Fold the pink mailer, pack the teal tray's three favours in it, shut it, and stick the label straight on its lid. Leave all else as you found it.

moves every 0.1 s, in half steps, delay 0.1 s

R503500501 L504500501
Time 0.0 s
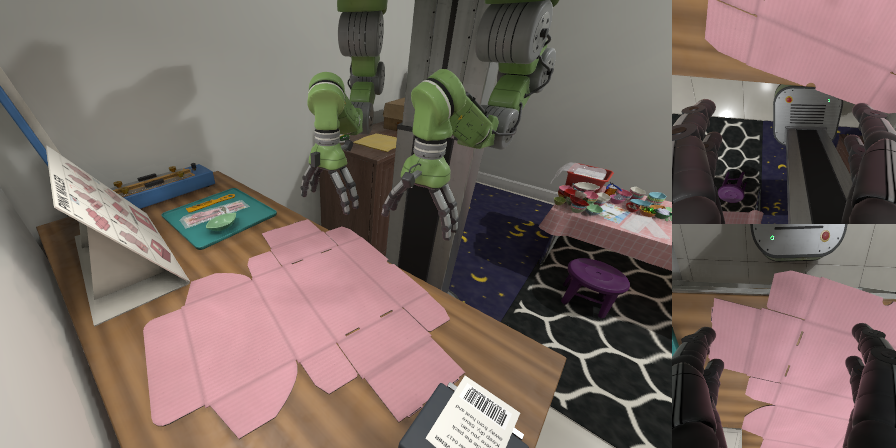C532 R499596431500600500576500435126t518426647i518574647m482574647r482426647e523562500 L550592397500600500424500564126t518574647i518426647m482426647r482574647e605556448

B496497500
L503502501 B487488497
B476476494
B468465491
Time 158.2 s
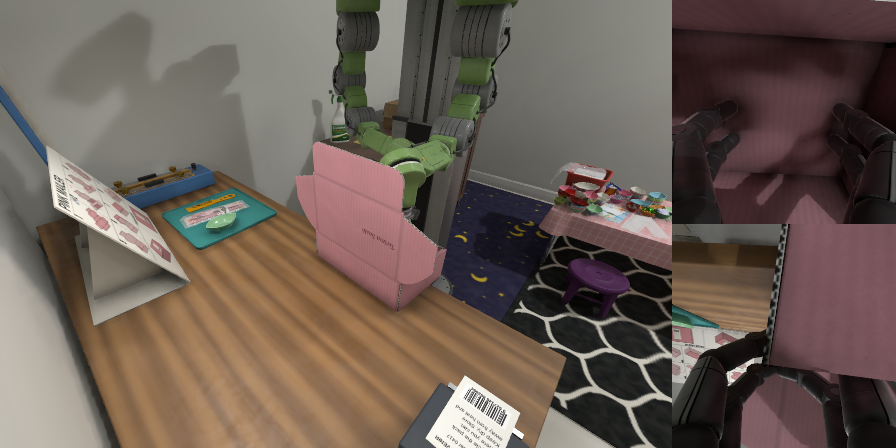C532 R509611426433555450567515427004t518490644i518510642m482499639r482490645e529573533 L537626394500600500570501429091t518554647i518447648m482445647r482553647e585564459

R503534509 L498414504i500499499r500502500
R503532509 L501402501
L504400502t500498500m500502500r500501499
R505530509 L510412493500506500500t500497500i500501500m500504500r500497500
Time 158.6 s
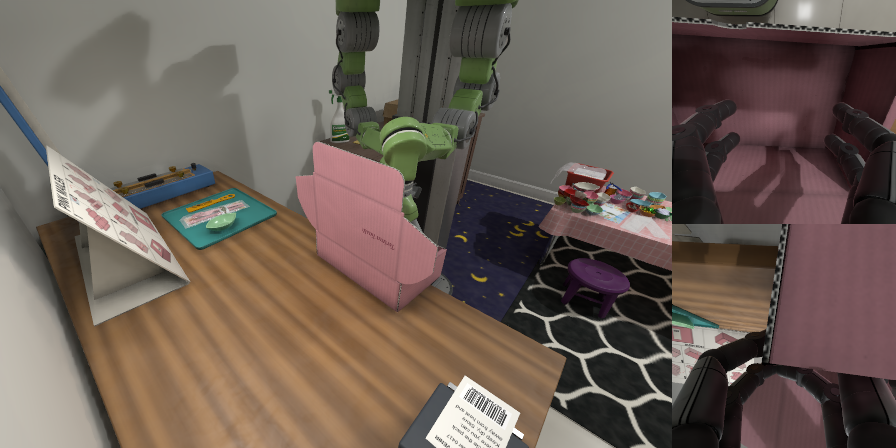C532 R509611427433555450567515427004t518490644i518510643m482499639r482490645e529573533 L536609395500600499570500429092t518554647i518446647m482445647r482552647e585557460

R501528507 L517430484501514501500t500493500i500509500m500510500r500490500
R487528498 L528454471501524501500t500496500i500504500m500504500r500497500
R469528488504498499500 L535472461500532503500i500504500m500504500r500497500
R454528480504496499500 L538482456500536503500t500499500i500504500m500503500r500499500
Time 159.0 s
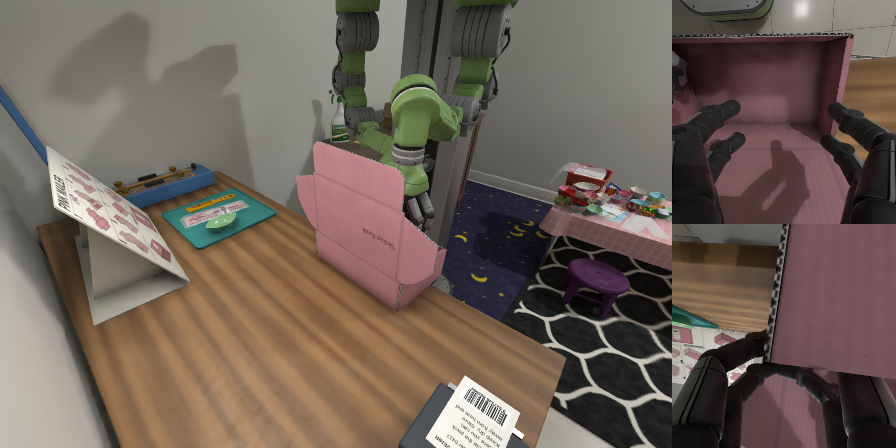C532 R508611426434556450567515428004t518490644i518510643m482499639r482490645e529572533 L539593391499600499563500422081t518549647i518451647m482452647r482547647e584550457

R448528477 L537484454497536503500t500496500m500505500r500496500
R447530479503496497500 L537484454497536503500t500497500i500504500m500505500r500496500
R447530479 L535484456498536504500t500494500i500504500m500505500r500496500
R448530480503496500500 L537482457498536504500t500496500i500504500m500505500r500495500
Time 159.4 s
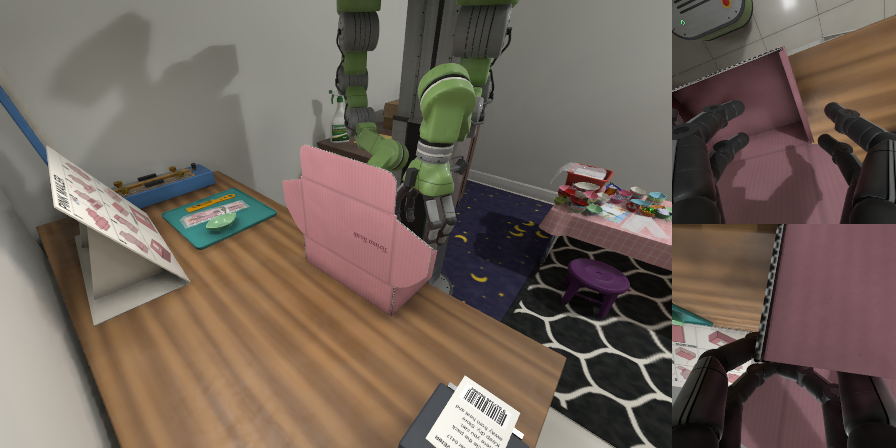C532 R500611421435556448569515429004t518490645i518510643m482499639r482490645e528573532 L547588381495600499540501408075t518546647i518455647m482456647r482544647e584549450

R450530482503496500500 L537482454497536503500t500495500i500507500m500505500r500495500
R450530482504496499500 L537484454497536503500t500495500i500505500m500505500r500495500
R448530480 L535482456497536503500t500493500i500507500m500505500r500493500
R448532480504496499500 L537482457497534503500t500494500m500505500r500495500e495478436
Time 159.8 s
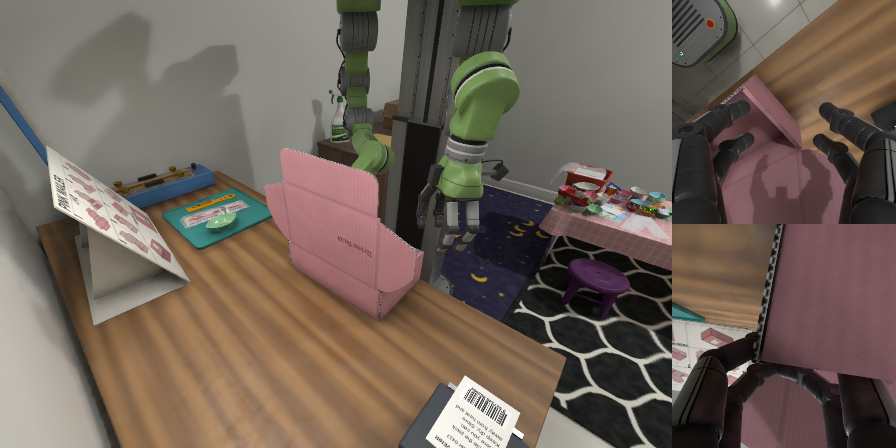C532 R490611416436556447571515431004t518490645i518510643m482499639r482490645e527572529 L554584370492600500513501401063t518540647i518461647m482462647r482539647e585547442

R452532482 L537482457498536504500t500494500i500507500m500507500r500493500e496470438
R468532492e491496464 L535482456498536504500t500495500m500505500e499466438
Re492504471 L534484460497532503500t500495500i500505500m500505500r500494500e499468441
Re494506476 L519490476496520501500t500495500i500506500m500505500r500494500e494480456
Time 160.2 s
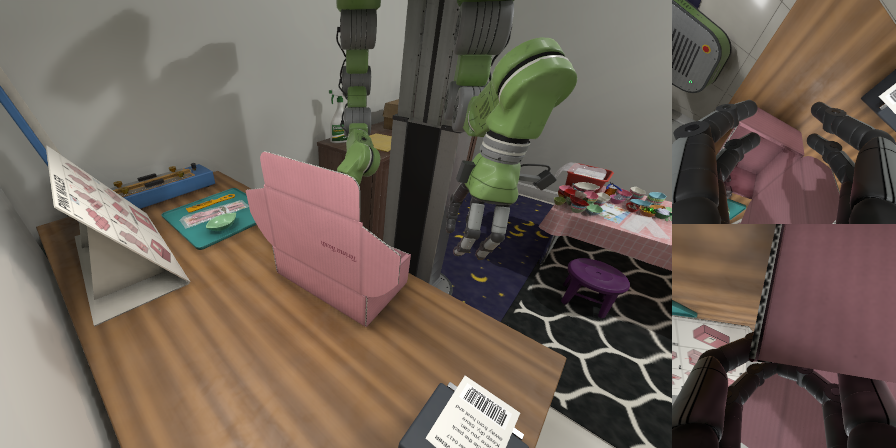C532 R482611411437556446572515432004t518490645i518510643m482499639r482490645e525571525 L562579360489599502486501401049t518532647i518467647m482468647r482532647e587540433

L506498495t500498500i500503499m500503500r500497499
Lt500492498i500512497m500511497r500489497
L497502506500500500500t500498499i500504499m500503499r500496499
Lt500493499i500511498m500510498r500489498
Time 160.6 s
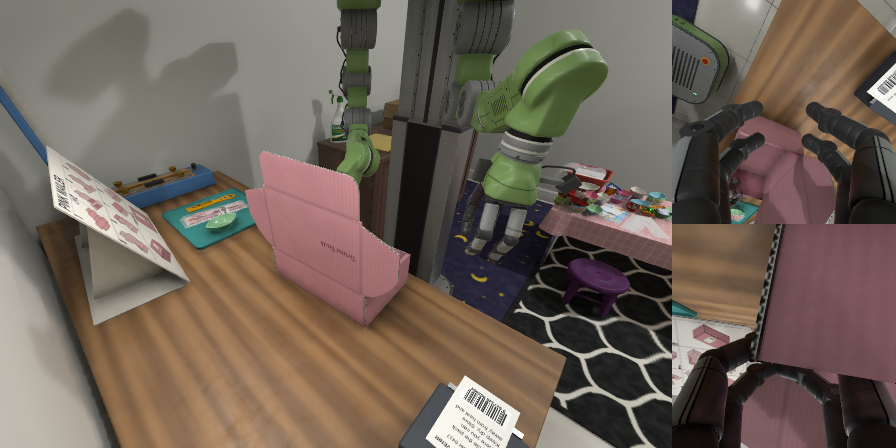C532 R482611411437556446572515432004t518490645i518510643m482499639r482490645e525572525 L565578356488599502477499403038t518527646i518473646m482474646r482526646e588538431

Lt500502501i500496501m500496501r500504501
Rt500510496i500489496m500495498r500516493 L500504503
R493530507t500503499i500496499m500498500r500505498 Lm500494502
R493528507t500499500i500501500m500501500r500499500
